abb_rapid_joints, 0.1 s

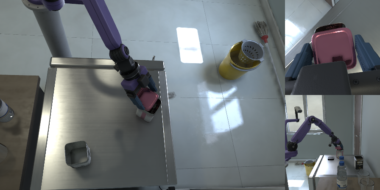R joints -39 0 38 95 -132 -14 120, 502 455 999, 36 51 -78, 82 -58 -1, 81. Camera 813 323 1726, -40 14 -91, 5 99 14
MoveAbsJ [-39.3,0.4,37.9,95.5,-131.8,-13.6,120.5], vmax, fine, tool0;
g_MoveTo 80.9;

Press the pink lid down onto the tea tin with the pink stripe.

MoveAbsJ [-41.8,2.8,40.1,91.1,-137.2,-15.2,125.6], vmax, fine, tool0;
g_MoveTo 70.8;
